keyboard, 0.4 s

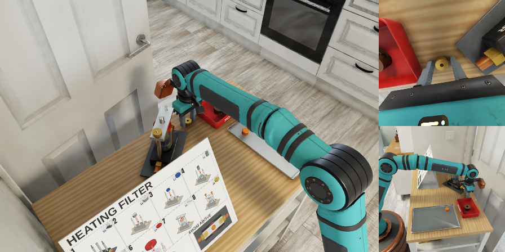R -7 878 800, 0 100 0, -72 0 -70, 42. Camera 893, 0 75 66, 100 0 0

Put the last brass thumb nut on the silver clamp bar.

> x40
